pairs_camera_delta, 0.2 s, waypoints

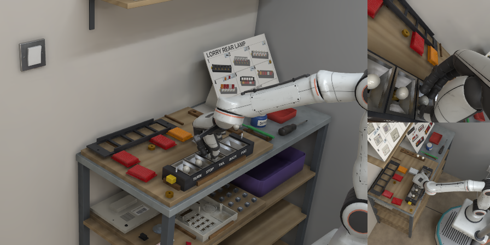R 89 101 1829, 15 76 64, -48 -51 71, 22, tips 21 45 177, 34 88 178, 9 88 178, -14 58 92, -31 57 82. Camera 969, 7 -89 -45

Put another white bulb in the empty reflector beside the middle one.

position x=+3 y=-17 z=-5 grip=+5 thumb thumb_x=+0 thumb_y=-3 thumb_z=+0 index index_x=+0 index_y=+2 index_z=+0 middle middle_x=+0 middle_y=+3 middle_z=+0 ring ring_x=+0 ring_y=-1 ring_z=+2 little little_x=+1 little_y=-1 little_z=+1
